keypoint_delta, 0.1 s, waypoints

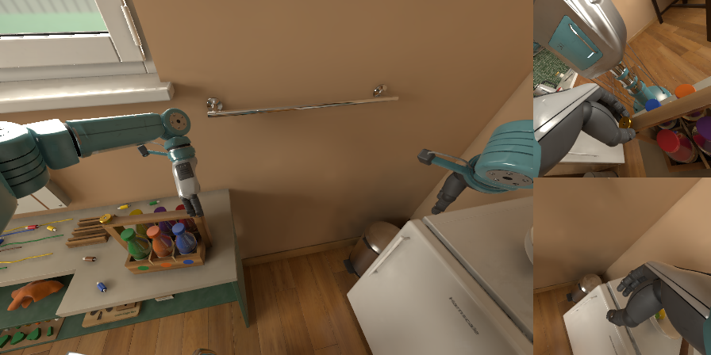R 392 352 290, 0 100 0, 74 0 67, 40, tips 15 20 124, 21 74 126, 4 74 125. L -199 442 345, -1 100 0, -44 0 90, 22, tips 15 -27 124, 22 -63 126, 4 -65 125. Base. Camera 643, 0 69 72, 100 0 0

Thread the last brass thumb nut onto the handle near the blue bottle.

R500500500496500497504500503t500499500i500500500m500500500 L500500500488499499511499504t500502500i500499500m500499500 B500500500
